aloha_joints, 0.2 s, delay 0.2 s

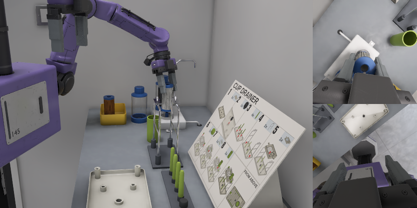R joints 157 22 73 79 29 -147 119, 350 -78 1174, 0 0 -100, 0 -100 0, 94. L joints 166 6 -43 105 49 -70 -71, 438 473 921, 29 -19 -94, -55 -83 0, 45. Torso joints 562. Base. Camera 813 -777 1296, -31 90 -32, 94 33 2
[2.900, 0.101, -0.744, 1.824, 0.847, -1.227, -1.238, 0.48, 2.747, 0.386, 1.276, 1.378, 0.507, -2.569, 2.078, 1.00, 0.562, 0.000, 0.000, 0.000]

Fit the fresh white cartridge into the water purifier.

[2.878, 0.099, -0.745, 1.841, 0.863, -1.199, -1.272, 0.43, 2.746, 0.385, 1.275, 1.377, 0.507, -2.569, 2.078, 1.00, 0.562, 0.000, 0.000, 0.000]
